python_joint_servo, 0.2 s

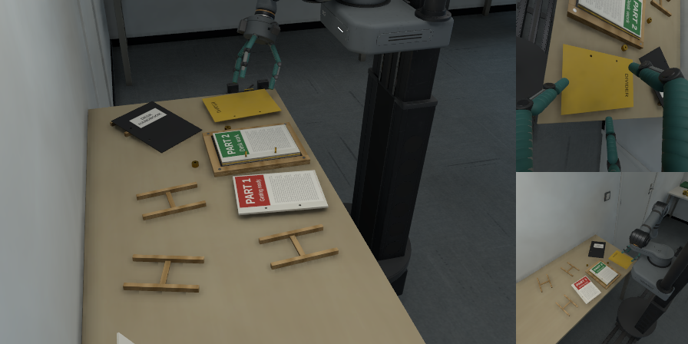R joints -16 99 66 114 31 44 -102, 353 -118 67, 35 50 -79, 45 65 61, 126. Torso joints 869. Base. Camera 686 1379 814, -19 -79 -58, -97 24 0
arm.servo_j([-0.274, 1.726, 1.147, 1.995, 0.533, 0.769, -1.779])
arm.gripper.move(0.126)
torso.move(0.869)
base.move(0.000, 0.000, 0.000)

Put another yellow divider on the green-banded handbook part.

arm.servo_j([-0.259, 1.709, 1.216, 1.941, 0.544, 0.766, -1.788])
